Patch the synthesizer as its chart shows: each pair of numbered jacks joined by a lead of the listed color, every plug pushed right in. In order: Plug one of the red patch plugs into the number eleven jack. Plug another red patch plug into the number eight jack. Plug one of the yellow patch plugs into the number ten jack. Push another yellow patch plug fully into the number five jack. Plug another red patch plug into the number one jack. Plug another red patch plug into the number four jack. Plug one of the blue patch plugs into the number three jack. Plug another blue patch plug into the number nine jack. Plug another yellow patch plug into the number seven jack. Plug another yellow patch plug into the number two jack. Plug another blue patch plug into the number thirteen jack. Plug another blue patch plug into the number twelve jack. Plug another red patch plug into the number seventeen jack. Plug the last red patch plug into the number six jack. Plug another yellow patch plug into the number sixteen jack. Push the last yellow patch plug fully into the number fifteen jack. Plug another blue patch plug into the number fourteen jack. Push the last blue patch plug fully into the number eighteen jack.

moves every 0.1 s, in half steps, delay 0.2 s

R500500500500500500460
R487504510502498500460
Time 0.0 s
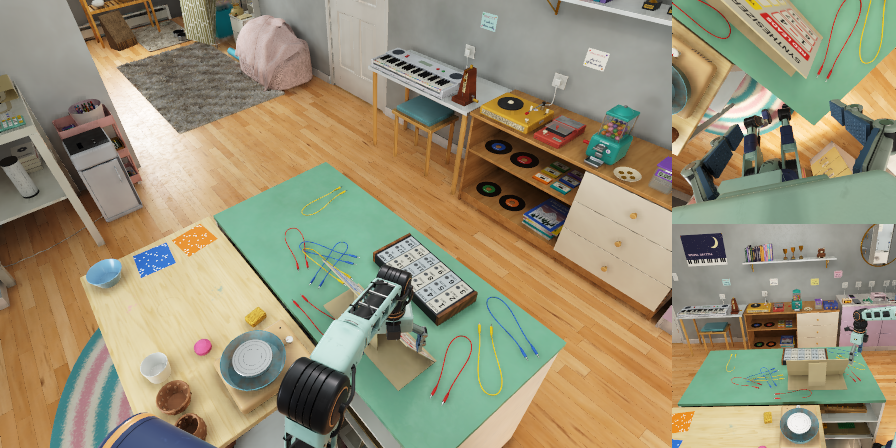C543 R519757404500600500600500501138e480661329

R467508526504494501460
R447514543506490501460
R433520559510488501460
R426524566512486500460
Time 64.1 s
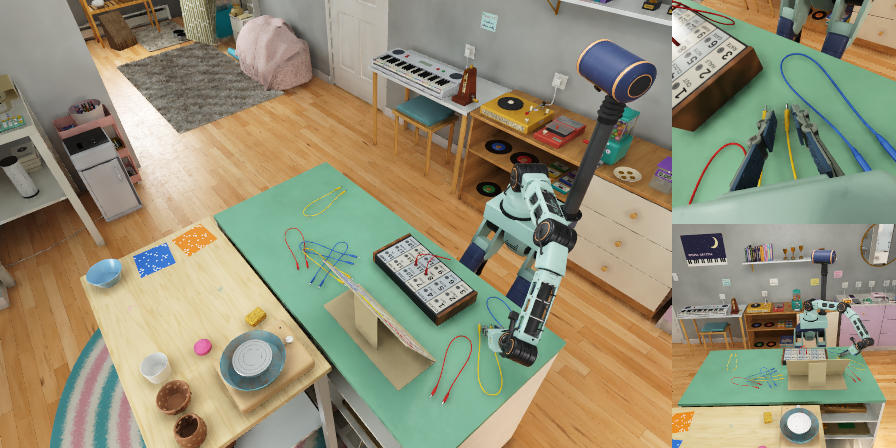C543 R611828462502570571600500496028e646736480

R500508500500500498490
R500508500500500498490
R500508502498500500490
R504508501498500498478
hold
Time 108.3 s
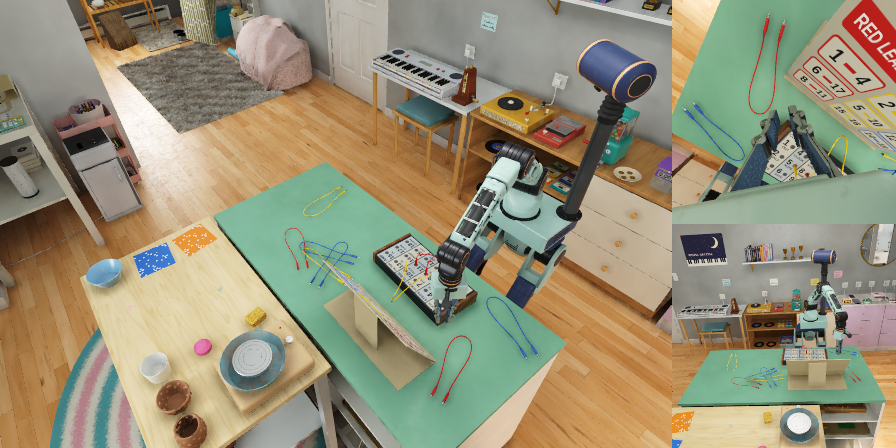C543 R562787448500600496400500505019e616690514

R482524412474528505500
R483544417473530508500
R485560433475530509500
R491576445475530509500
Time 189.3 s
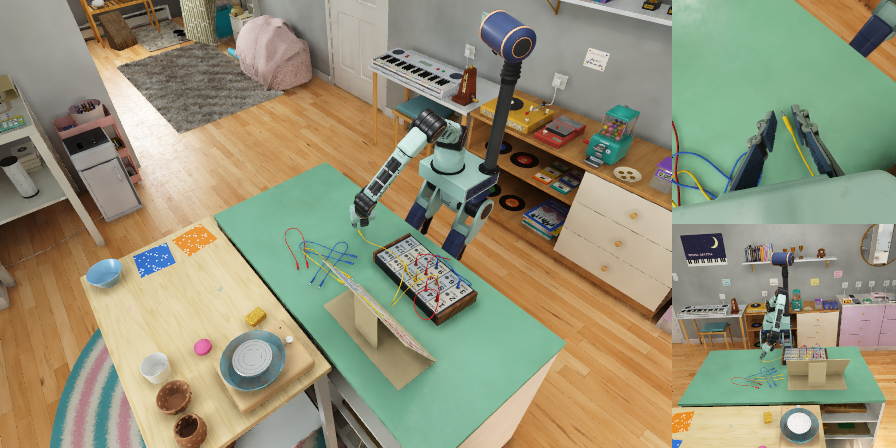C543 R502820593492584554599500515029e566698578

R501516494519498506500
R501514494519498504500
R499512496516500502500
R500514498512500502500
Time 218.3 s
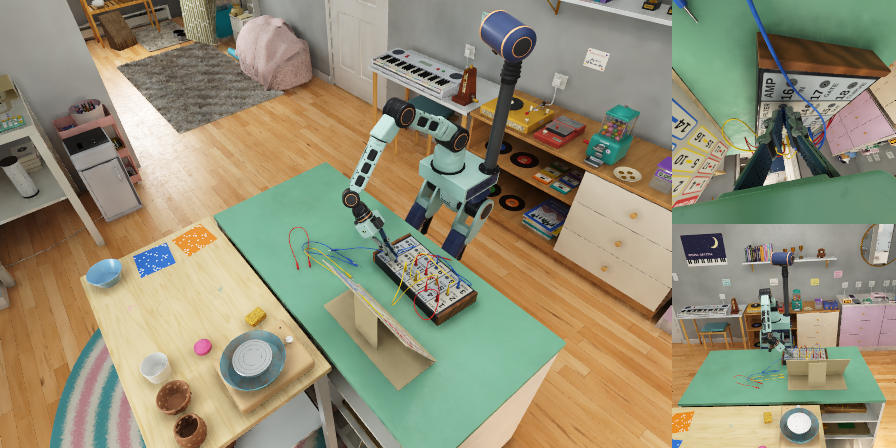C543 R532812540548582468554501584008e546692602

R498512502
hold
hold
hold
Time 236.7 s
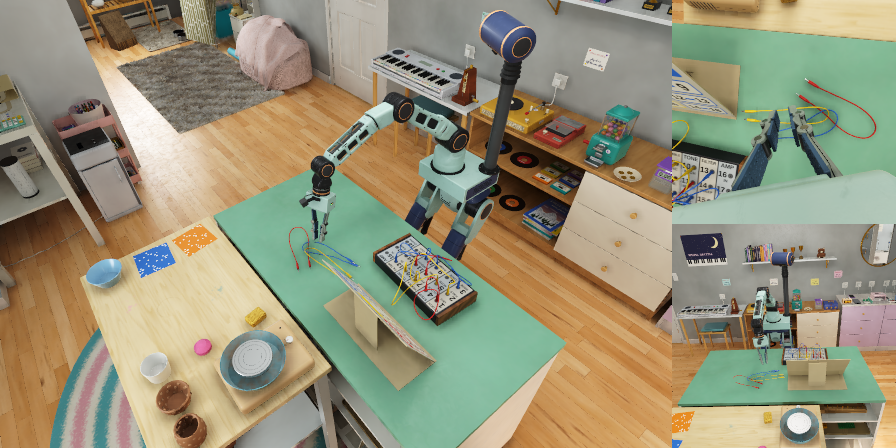C543 R457790547486596474413501549019e537696610

R434578503481474509500
R448580503481476507500
R458574501483480506500
R468560502486484504500
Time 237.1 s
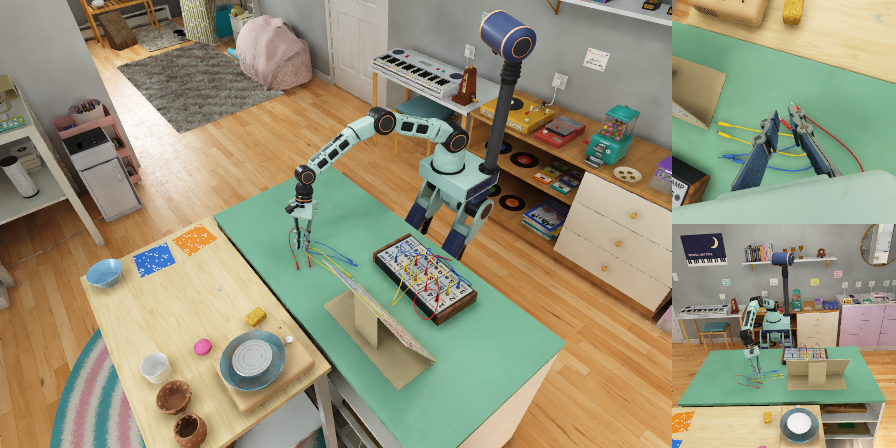C543 R442806548487590459405501531019e524714617

R480544499490488503500
R488524500494494503500
hold
hold
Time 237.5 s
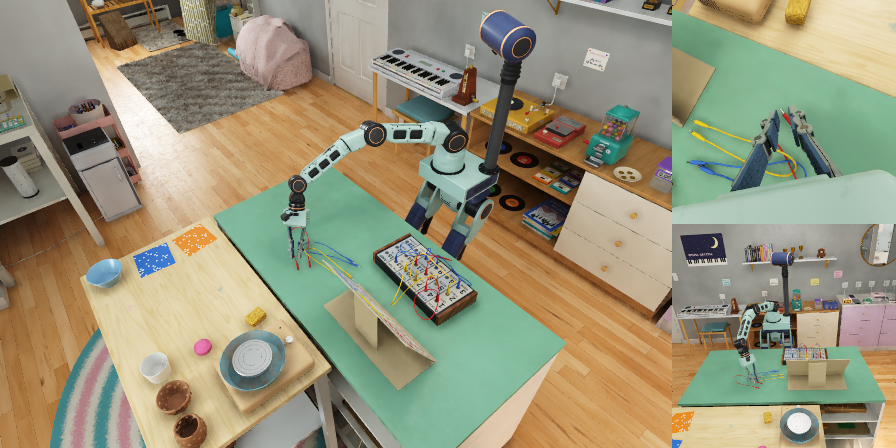C543 R436816549490587452402500521019e518726620

hold
R502522498494500501512
R502540498490500501500
R502550500490500501500
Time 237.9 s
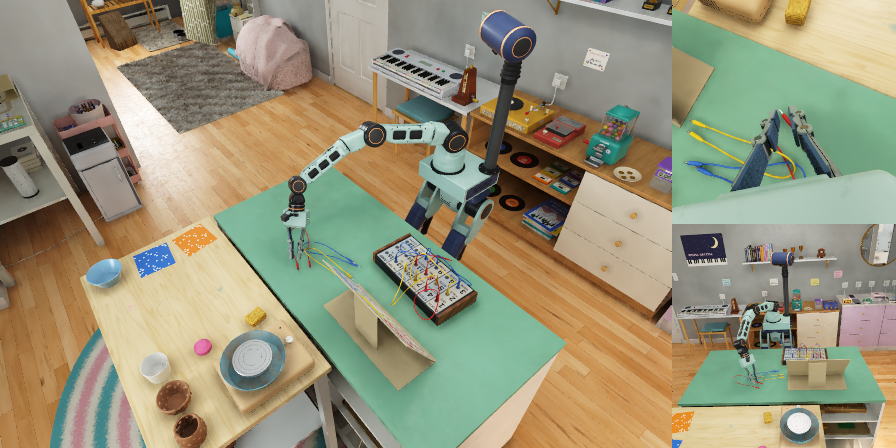C543 R436816549489587451402500521019e518726620

R502546500490500503500
R500540502492500501500
R500526500
R500514500
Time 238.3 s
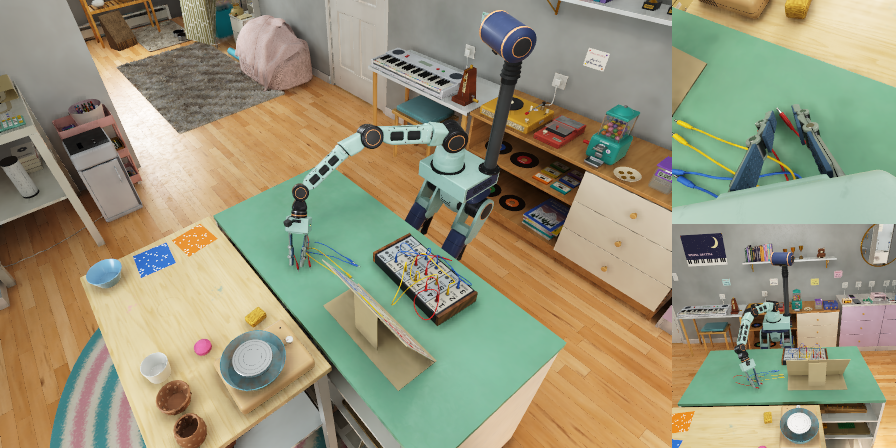C543 R437826549488583445402500521031e516731624

hold
hold
R502508500500500500490
R502508500500500500490
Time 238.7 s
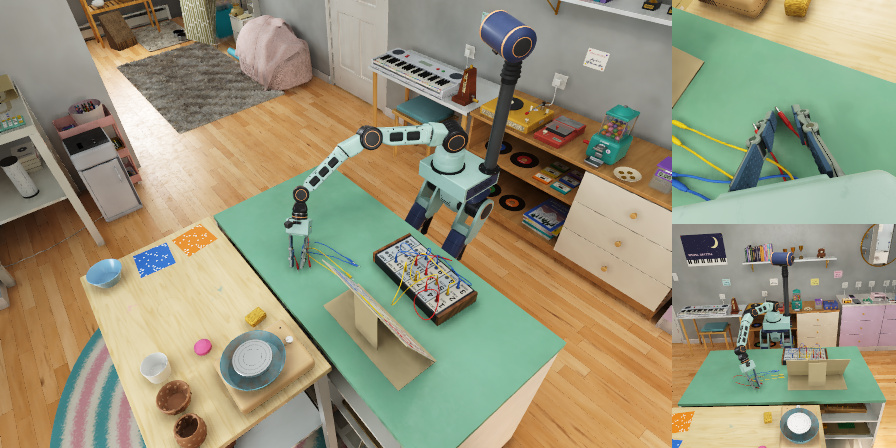C543 R437828549488582444402500521030e515733625

R502508500502500498490
R500506500502500498490
R500506500502500500490
R504506499500500500484
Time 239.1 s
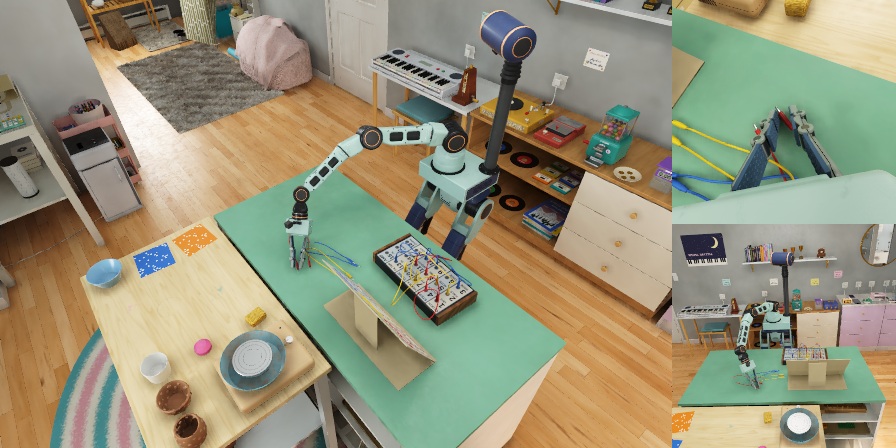C543 R436828549487582444402500522015e515733625

hold
hold
hold
hold
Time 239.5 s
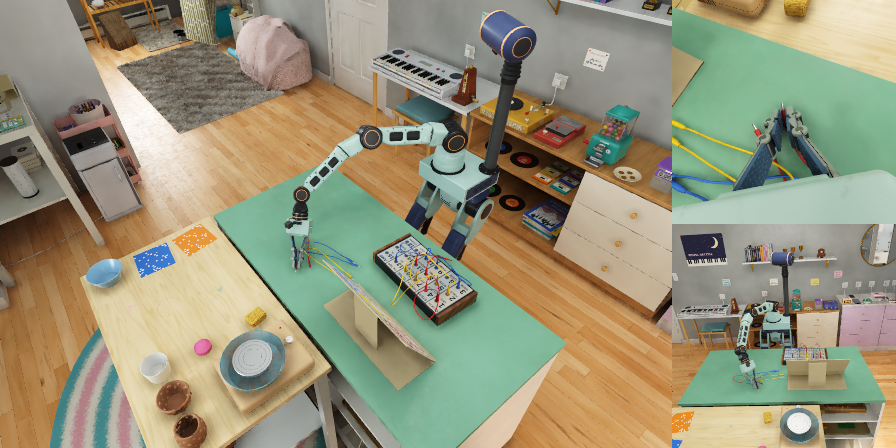C543 R437828548487582444402499522008e515733625

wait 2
R502492500
R502468500500504498500
R500434502498508500500
R503410506496512501500
R505398507496514501500
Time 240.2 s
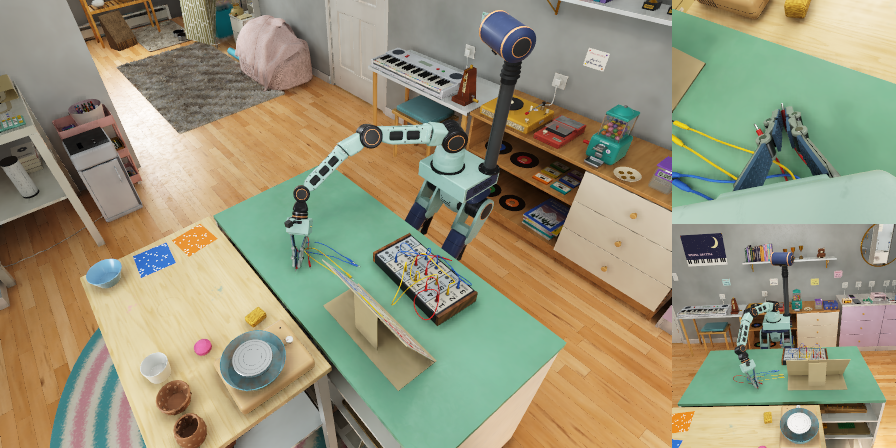C543 R437824548486581444403500524008e517726626

R505394509496514501500
R505390509496514501500
R505390509496514501500
R506392511496514501500
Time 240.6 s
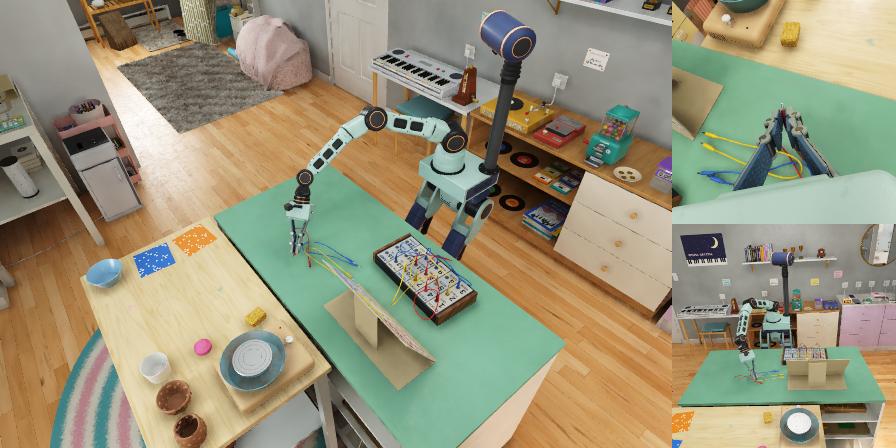C543 R438805550480580443406499533008e521712630

R506392513496514501500
R508394515496514501500
R508394515496514501500
R508394517496514501500
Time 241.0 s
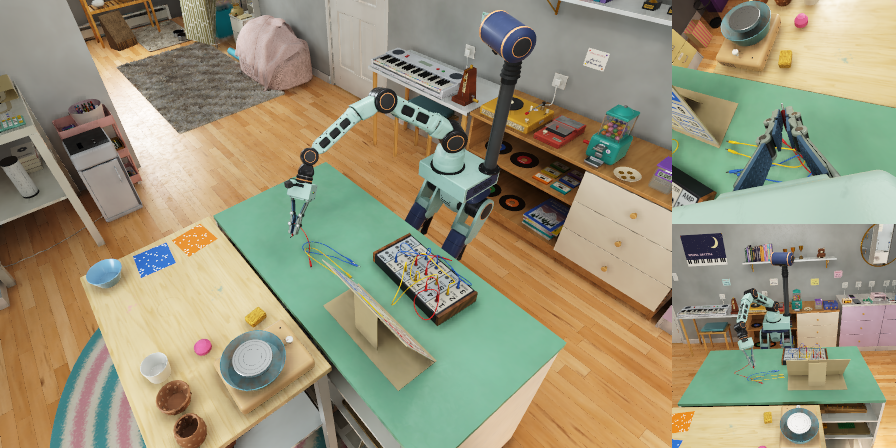C543 R439780552472577443410500543008e530696632

R511394519496514502500
R511392519494514503500
R511394519496514502500
R509396519496516502500
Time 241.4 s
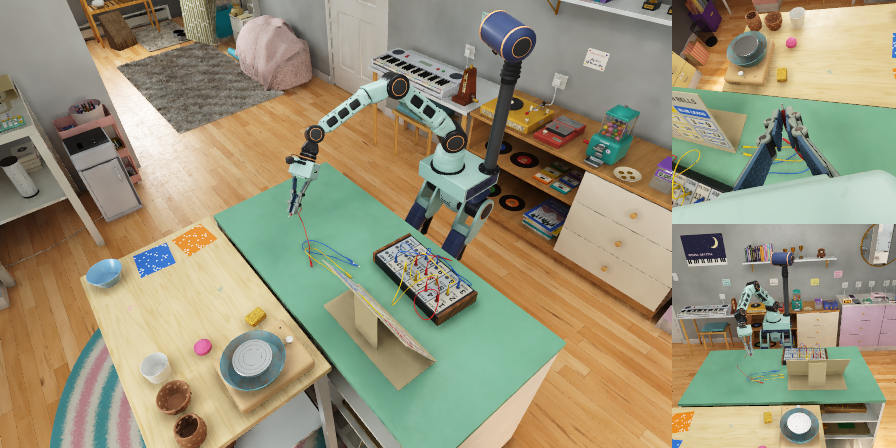C543 R441754557464575444416500554008e544680635

R508394517496516502500
R509394519496514502500
R509394519496514502500
R511396519496514502500
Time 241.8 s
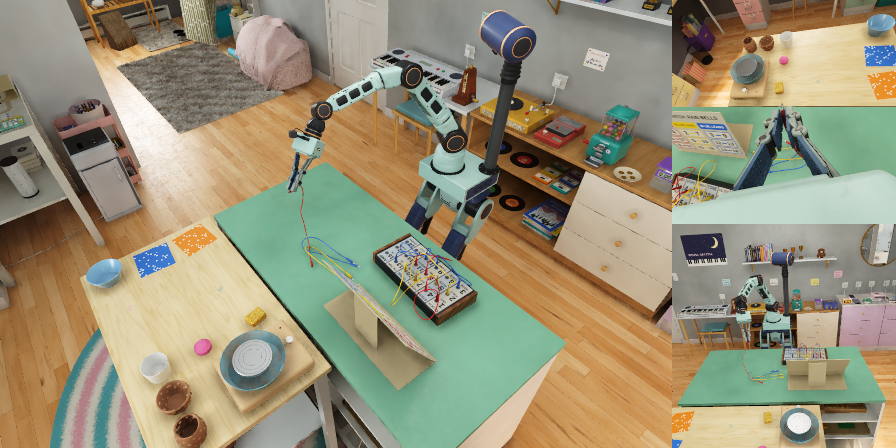C543 R444731561456572446423500564008e555672635

R510392517497516504500
R509394521498514502500
R513396524500512500500
R517404538502512498500
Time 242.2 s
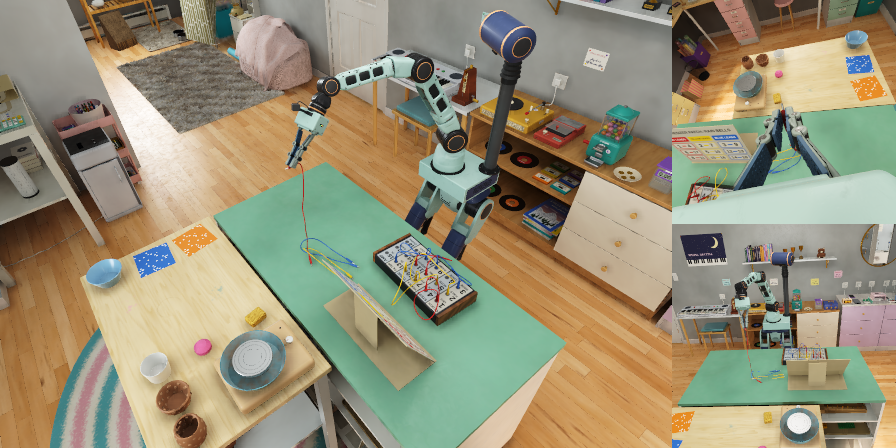C543 R445711564449570449429500571008e562668635

R527420555505512495500
R533444568507512493500
R538470574505512493500
R533494566505510493500
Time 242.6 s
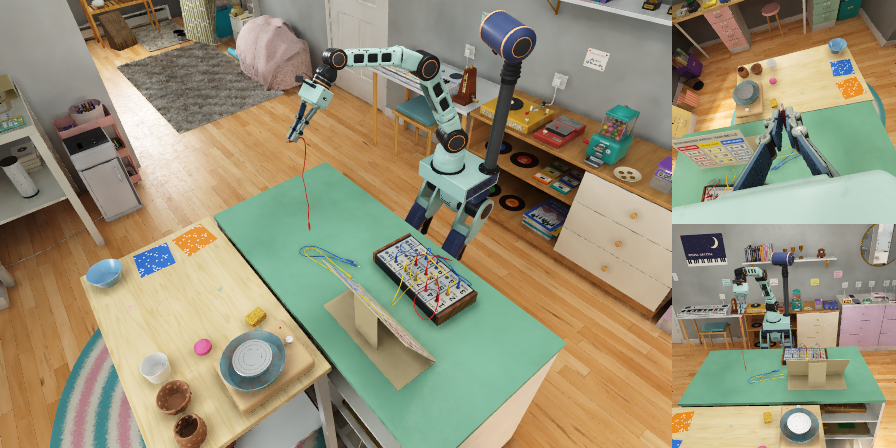C543 R450690573446571455436500577008e566666635

R527510551505508493500
R516514530
R506510513502502498500
hold
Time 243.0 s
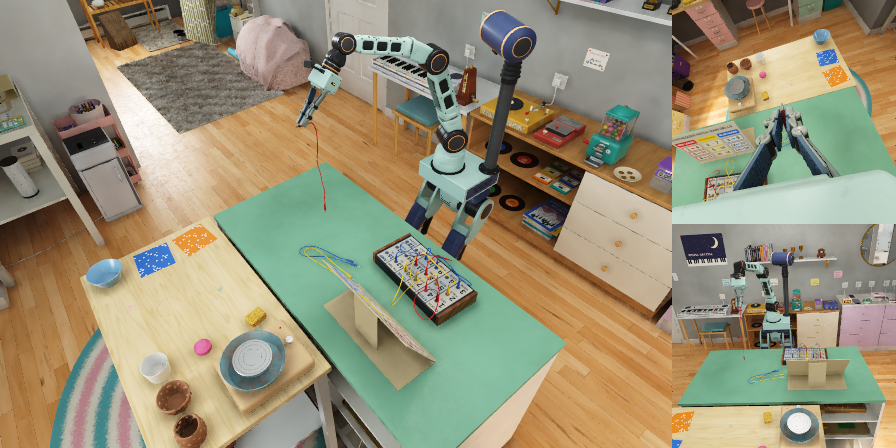C543 R457687586446575462442500582008e575663638

hold
hold
hold
hold
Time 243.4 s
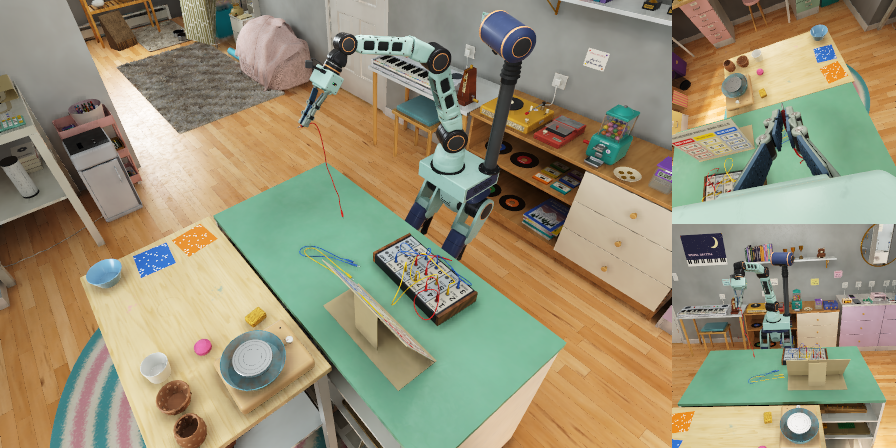C543 R458688588446576463443500582008e576662638

R508522515502504498500
R514548526503508496500
R512574527509512489500
R506592515514514480500
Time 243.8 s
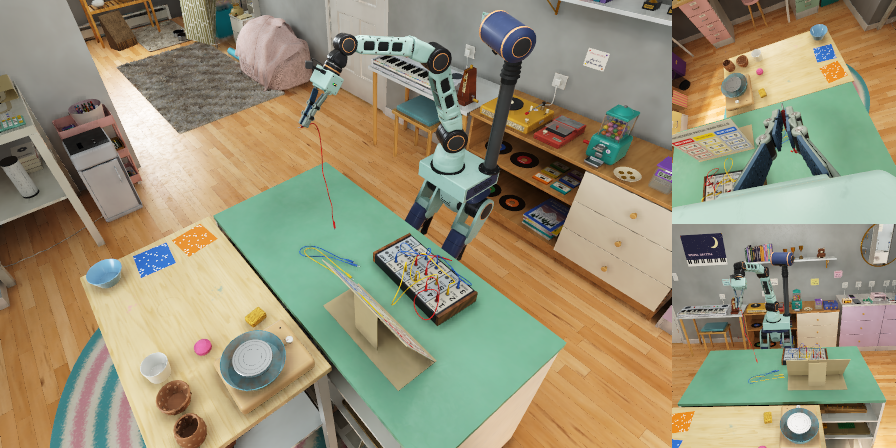C543 R459691590446576464445500583008e579661639

R500606502517514474500
R501604496516514470500
R511602493518514469500
R523598487518514469500
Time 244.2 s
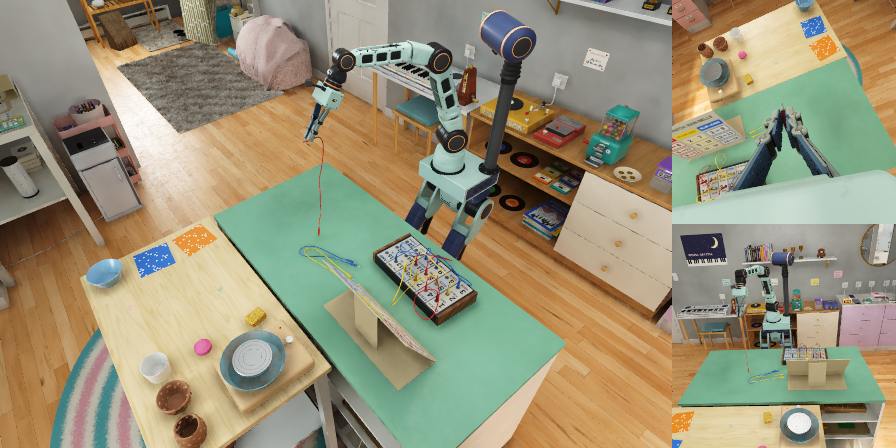C543 R460709592454585475452500588008e575662637

R540590479516514468500
R551580473514514468500
R563572470514514466500
R570566467512514466500
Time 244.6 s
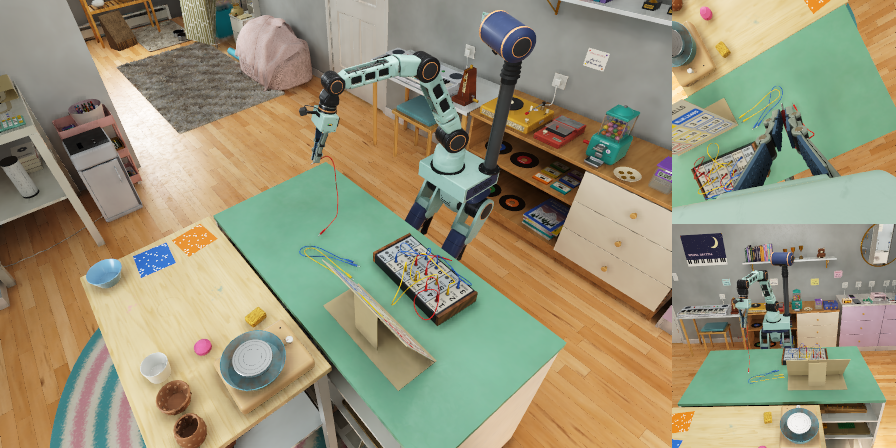C543 R465730589474596489462500592008e564667631

R574562466512514466500
R575560468510514466500
R574560466509514464500
R574560466509514464500
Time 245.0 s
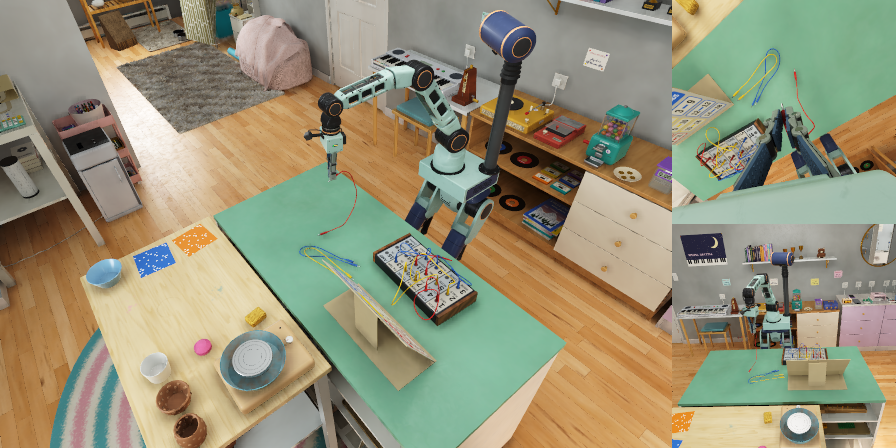C543 R480745582498600500472500596008e559672624

R576562468508514465500
R576562468506514465500
R575562468506514465500
R576564468505514463500
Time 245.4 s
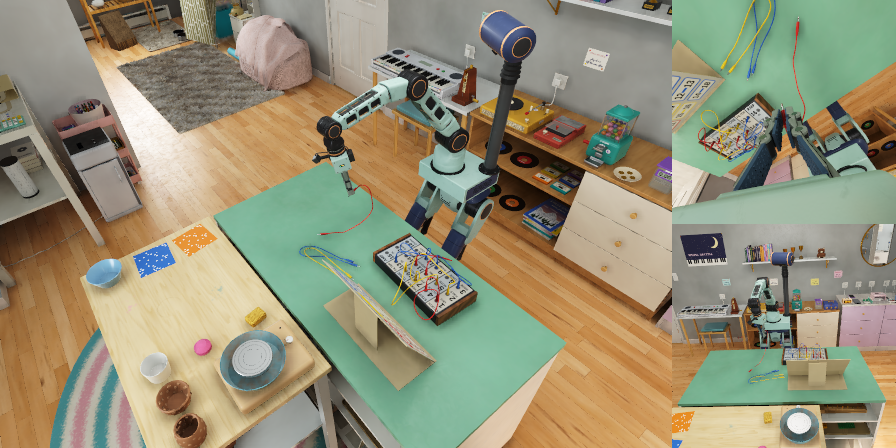C543 R496759574524597505483500598008e553678618

R578564468503514463500
R575562470502514466500
R573568472502514466500
R567574473499514464500
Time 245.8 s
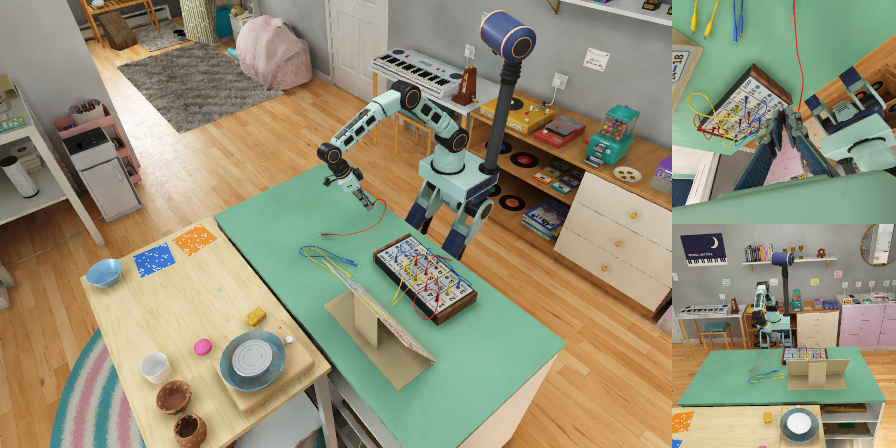C543 R512772567549587504493500600008e546685613

R557582476499514464500
R548586482500514466500
R536584485498514472500
R527578490497512476500
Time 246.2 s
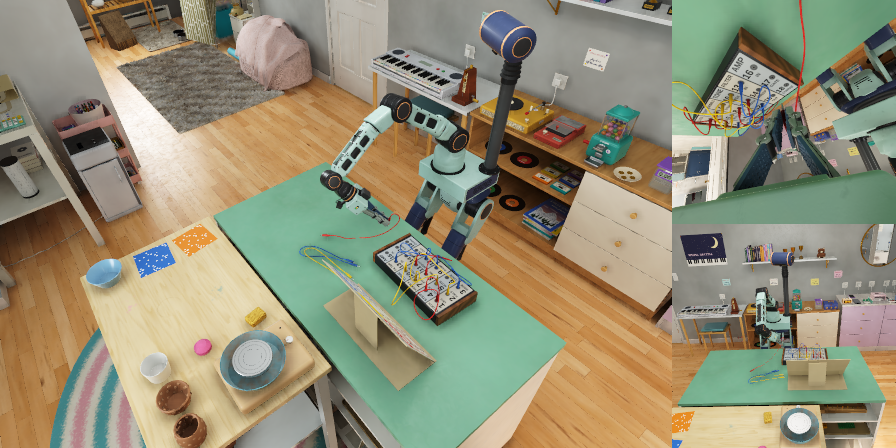C543 R527789561571571498503500600008e538696609

R519564493498506486500
R511546494
R506524497
hold
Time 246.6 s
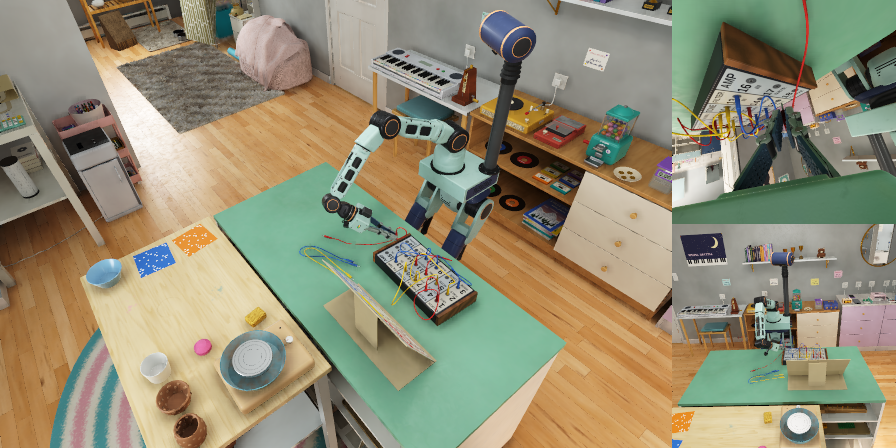C543 R533805558582557491511500599008e529710607

hold
hold
R500508500500500498500
R500516498499500496500
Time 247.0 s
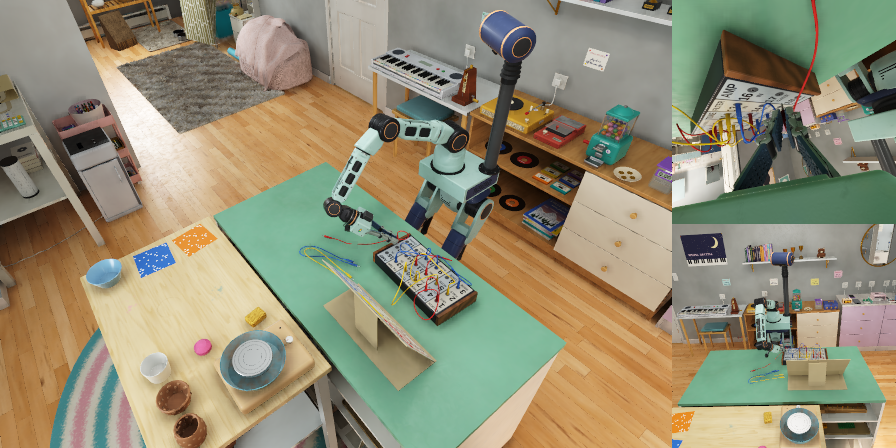C543 R534808558582557491511500599008e529711606

R500516498499500496500
R500512500
R500510500
R498510500
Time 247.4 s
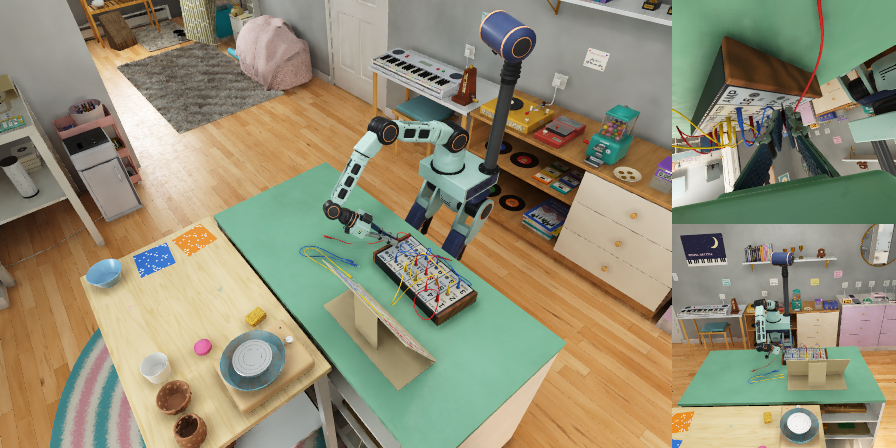C543 R534811558583555491511500599008e528715606

R500510500
R500508500
R500506500
hold
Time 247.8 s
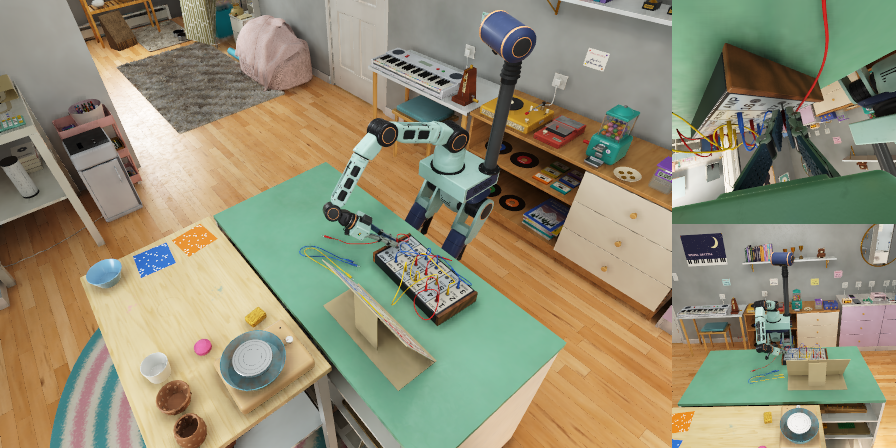C543 R534813558583555491511500599008e527716605

hold
hold
R502500500500502516500
R502498500502502532500
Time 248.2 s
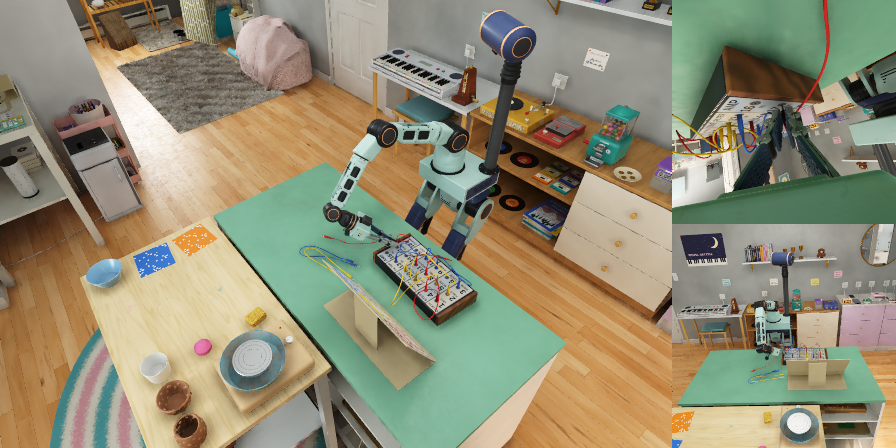C543 R534814558583555491510500599008e527717605

R500496500503500540500
R498498500503500540500
R498498500503500538500
R498498500505500540500
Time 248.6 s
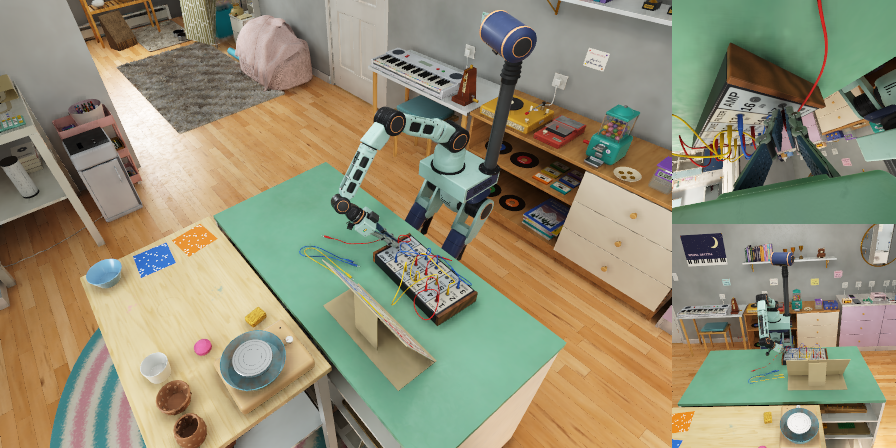C543 R535813558569572492511500599008e534705605

R498498500505500538500
R498498500503500536500
R498502500501500522500
R498506500501500508500
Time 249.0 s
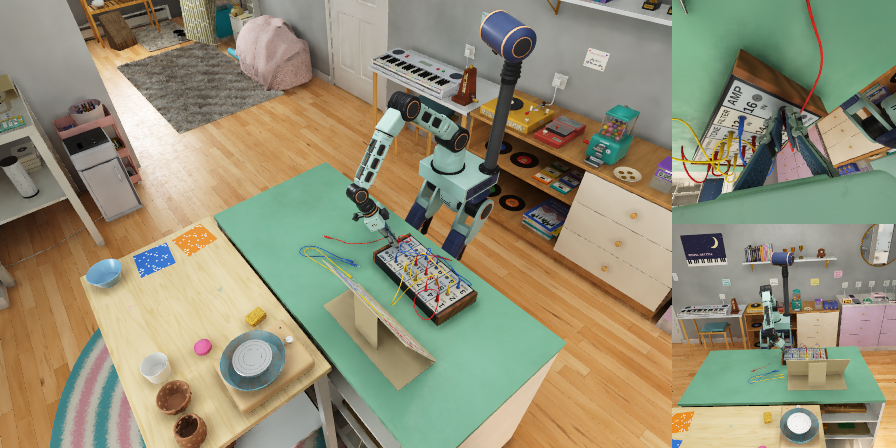C543 R535812557546588494511500599008e546690604

R496508501
hold
hold
hold
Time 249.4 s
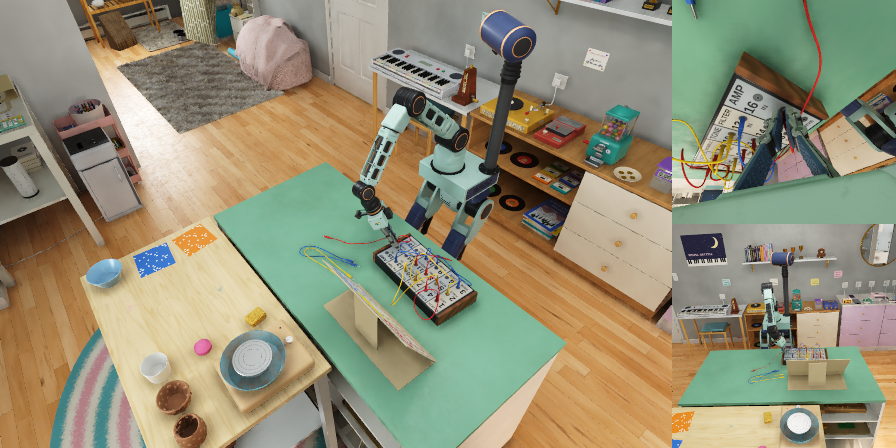C543 R535812557541591495511500599007e550686604

R498514500
R498518500
R498522500
R498522500
hold
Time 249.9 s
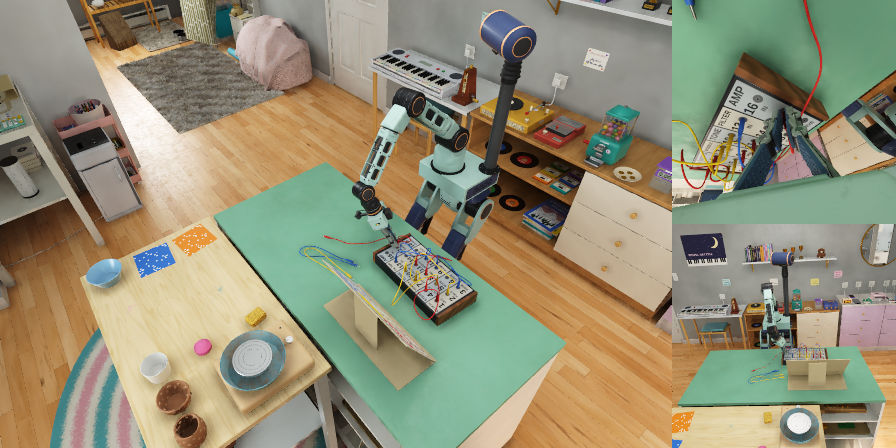C543 R535813558541591495511501599007e550686604

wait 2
R500508500
R500504500
R500500500
R498498500
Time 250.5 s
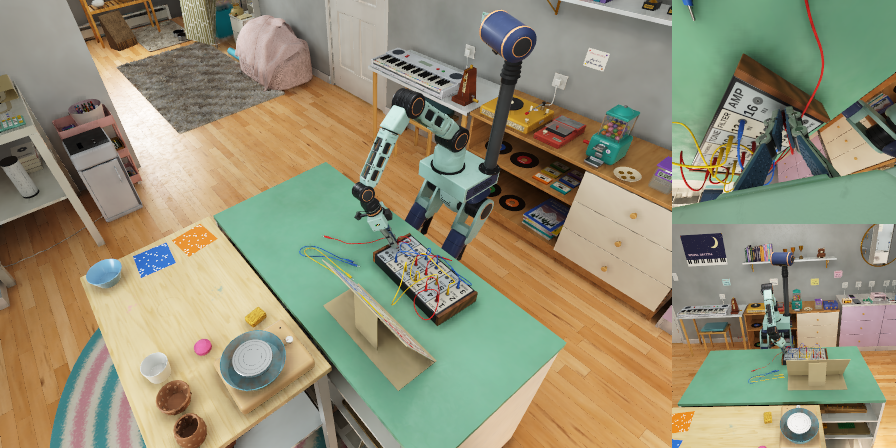C543 R535814558541591495511501599007e550687604

R498496500
R498494500
hold
hold
R498494500500500500511
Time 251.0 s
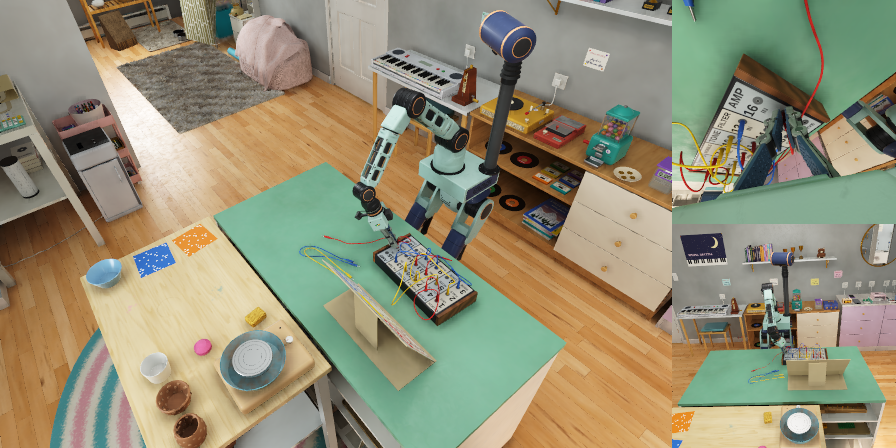C543 R535814558540591495511500599008e550686604

hold
hold
hold
R498488500
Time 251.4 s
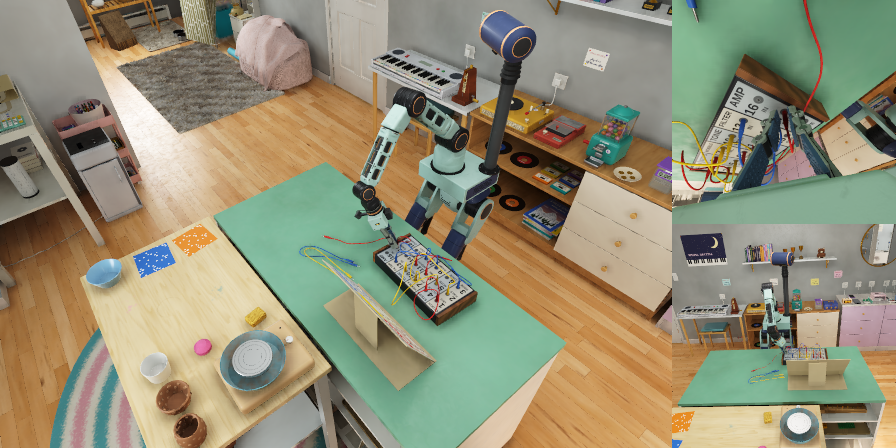C543 R535813558540591495511500599019e551686604

R492460501
R480434505501502506500
R469414508502506518500
R454414516503508526500
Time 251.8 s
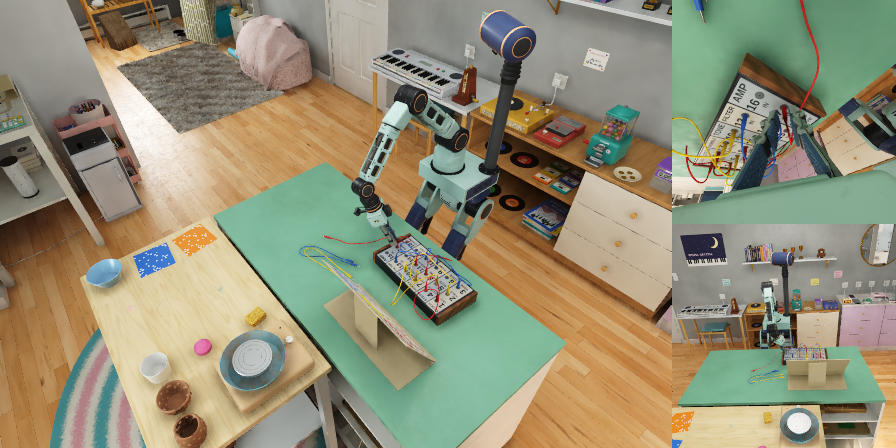C543 R533805558538592495512500599019e554682607

R431430529506510528500
R412456538506510528500
R400476541506510529500
R399486543506510531500
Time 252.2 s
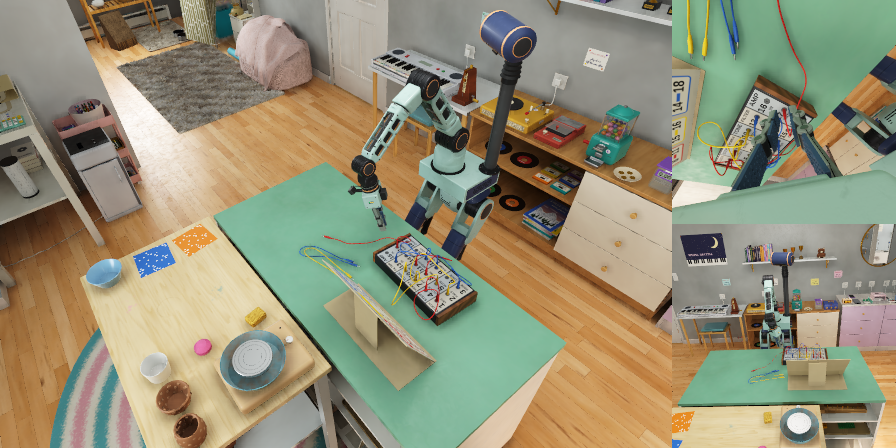C543 R519790564519598496519500598019e563673613

R399494545506510531500
R397498546508512531500
R395500546508512531500
R399510541510510531500
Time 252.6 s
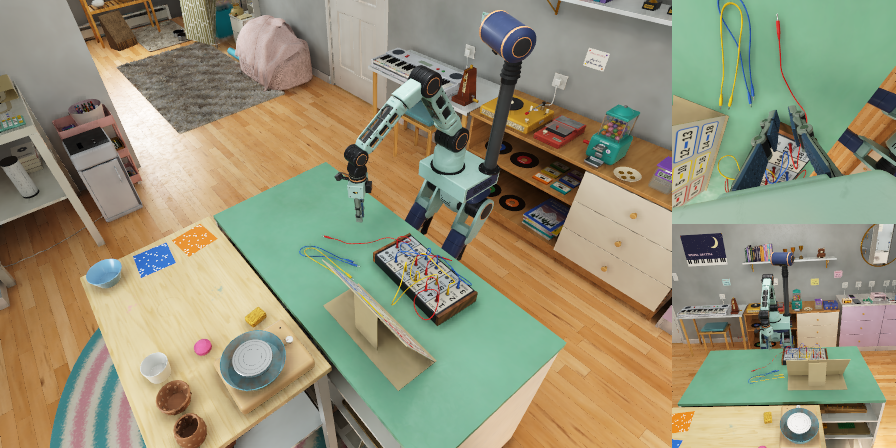C543 R497787575496600501527500596019e564673613

R400526541510510531500
R414550535510512531500
R433576529510512531500
R452590520510510531500
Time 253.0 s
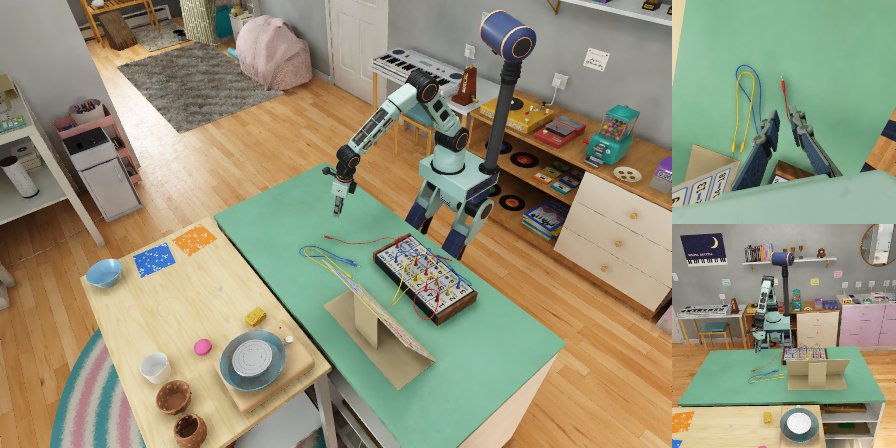C543 R478791583478597508534500594019e561675611

R468592514510508527500
R481576509509506523500
R487558506506506517500
R494538503506504511500
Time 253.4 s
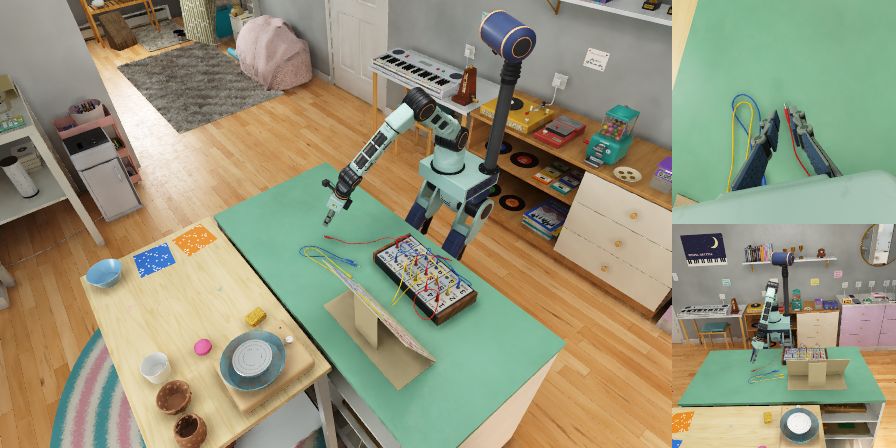C543 R468809588461590518541500591019e558685597

R498520502
hold
hold
hold
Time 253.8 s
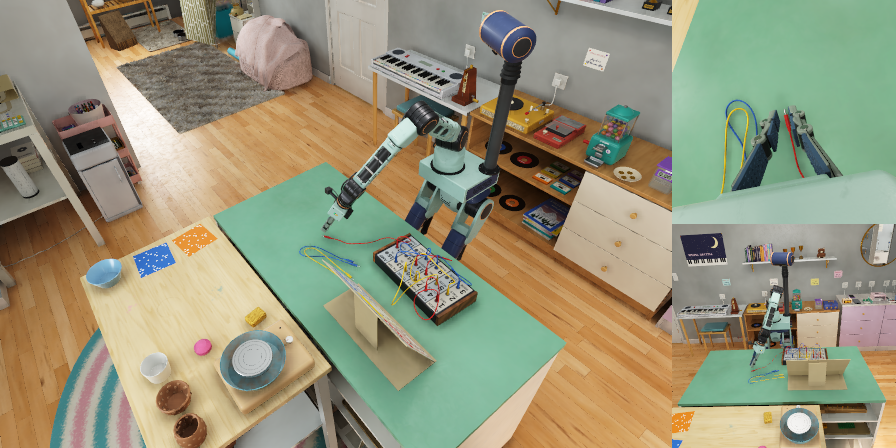C543 R467815588455587522543500590019e560693587

R500500500
R502506500501500504507
R502516500504500512500
R506524497509500519500
R507530495511500525500
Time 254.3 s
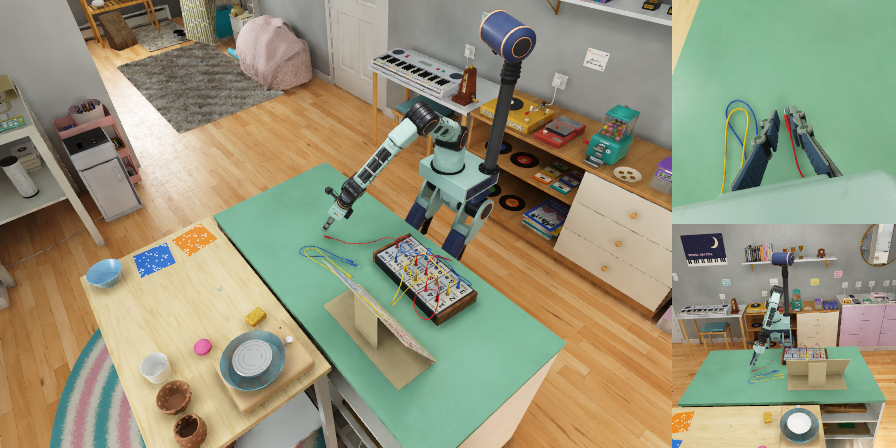C543 R467816588454586522543500590021e560693586

R506530497512500527500
R504526498511500525500
R504522498511500521500
R504520498508500517500
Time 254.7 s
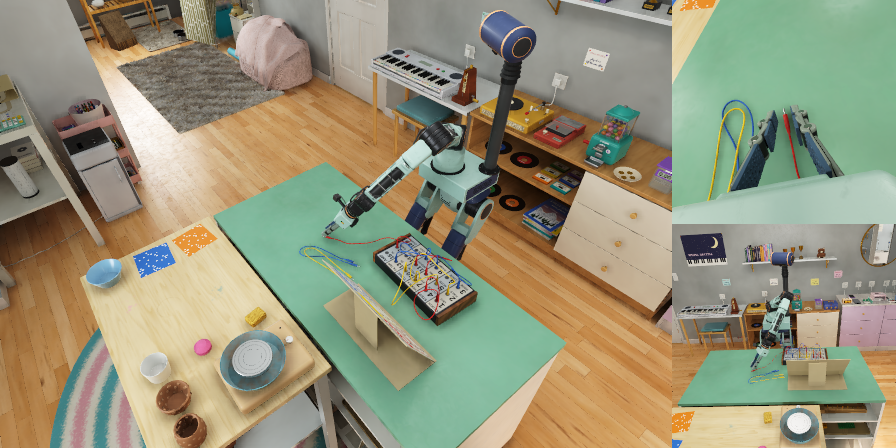C543 R468822587439574528542500591026e576711566

R502520498506500513500
R500522500503500510500
R500518500
R500510502
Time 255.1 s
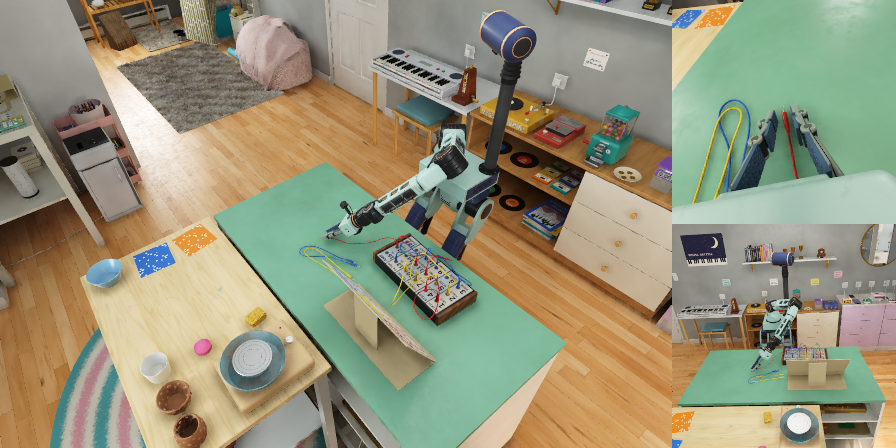C543 R469827587432566532542500591026e585725558

hold
hold
R504506499
R506504499
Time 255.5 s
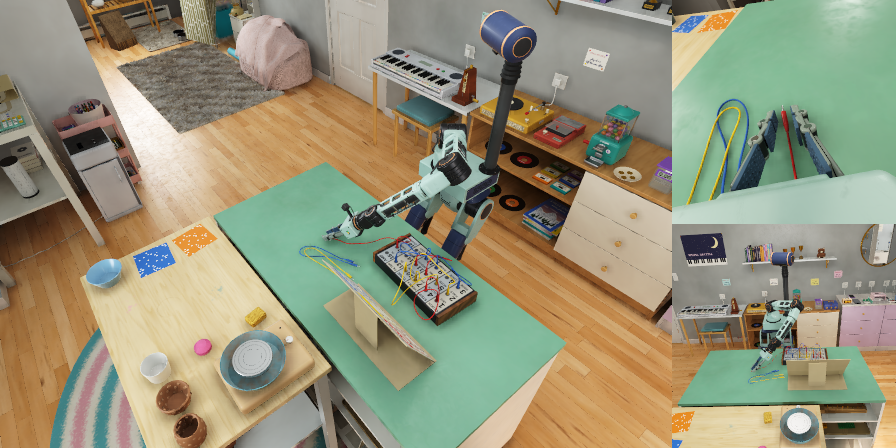C543 R469827587430564532542500591026e585726558

hold
hold
hold
R502504500500500498490
